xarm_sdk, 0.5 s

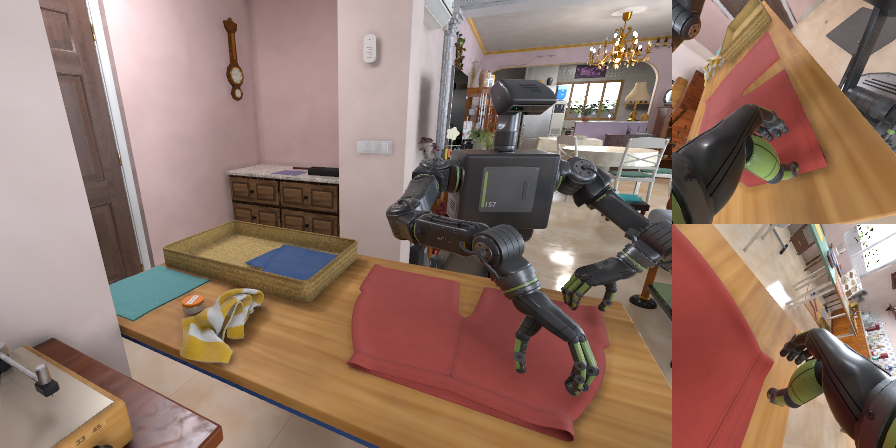R 683 -136 886, 27 -14 -95, 45 89 0, 55, tips 15 11 124, 21 80 126, 4 81 125, -12 81 122, -27 83 109. L 362 125 835, -1 0 -100, 29 96 0, 50, tips 15 -15 124, 21 -79 126, 4 -80 125, -12 -80 122, -27 -82 109. Base. Camera 1159 -437 1295, -95 -9 -31, -9 100 -1
right.set_servo_cartesian([683.3, -135.9, 886.4, -179.8, 17.9, 153.4])
right.set_gripper_position(486)
right.move_thumb(15.2, 10.7, 124.5)
right.move_index(20.9, 80.4, 125.7)
right.move_middle(4.1, 80.8, 125.4)
right.move_ring(-12.4, 81.3, 121.7)
right.move_little(-27.5, 83.4, 109.2)
left.set_servo_cartesian([362.4, 125.5, 835.2, 180.0, -0.4, 163.3])
left.set_gripper_position(439)
left.move_thumb(14.5, -14.6, 124.1)
left.move_index(21.0, -78.7, 125.6)
left.move_middle(4.1, -79.6, 125.3)
left.move_ring(-12.4, -80.0, 121.6)
left.move_little(-27.2, -82.3, 109.1)
base.move(0.0, 0.0, 0.0)

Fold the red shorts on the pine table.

right.set_servo_cartesian([684.6, -134.2, 873.0, -179.7, 17.8, 152.9])
right.set_gripper_position(413)
right.move_thumb(15.3, 13.8, 124.0)
right.move_index(20.9, 79.0, 125.1)
right.move_middle(4.1, 79.5, 124.6)
right.move_ring(-12.4, 80.3, 121.7)
right.move_little(-27.0, 81.9, 109.6)
left.set_servo_cartesian([362.5, 124.5, 821.7, 179.9, -0.4, 163.3])
left.set_gripper_position(442)
left.move_thumb(14.7, -14.3, 124.1)
left.move_index(21.0, -79.0, 125.7)
left.move_middle(4.1, -79.8, 124.9)
left.move_ring(-12.5, -79.6, 121.6)
left.move_little(-27.1, -82.1, 109.1)
